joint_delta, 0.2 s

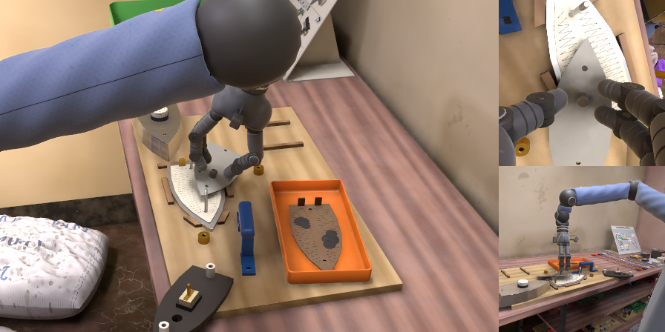R joints 118 33 -115 111 -68 36 24, 640 -95 75, -29 14 -95, -77 55 32, 30, tips 0 -27 177, 15 26 178, -15 25 178. Torso joints 549. Base. Camera 220 -1218 830, 34 78 -53, 93 -38 3

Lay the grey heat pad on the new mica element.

R493501501507505489506501t500500500i500500500m500500500 B500500500
